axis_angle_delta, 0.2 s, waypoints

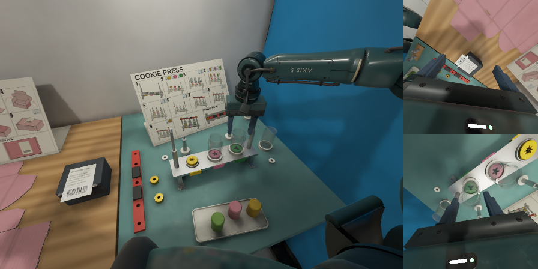R 468 -286 156, 0 0 -100, 36 93 0, 57. L 431 340 296, 0 0 -100, 88 48 0, 110. Base. Head -19 41. Camera 109 -27 510, 71 -24 -66, -33 -95 0

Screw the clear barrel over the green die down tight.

right position: 0.0 0.0 0.0; rotation: 0.00 0.00 1.00 27.5
left position: 0.0 0.0 0.0
base: 0.0 0.0 0.0
head: -0.2 0.0
